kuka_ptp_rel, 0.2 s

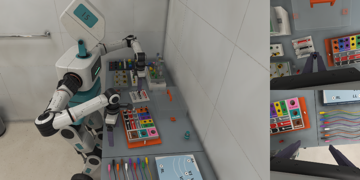R joints 127 84 -113 122 -79 100 -142, 340 -379 168, 0 0 -100, 0 -100 0, 128. L joints 99 34 -92 107 -82 91 -90, 420 118 138, -1 0 -100, 29 -96 -1, 15. Torso joints 343. Base. Camera 534 -1110 994, -10 81 -58, 99 13 2

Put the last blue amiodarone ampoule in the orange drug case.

L: PTP_REL {A1 -0.49, A2 -8.45, A3 0.40, A4 -7.03, A5 0.00, A6 -0.06, A7 2.41}
L: GRIP(11.0)
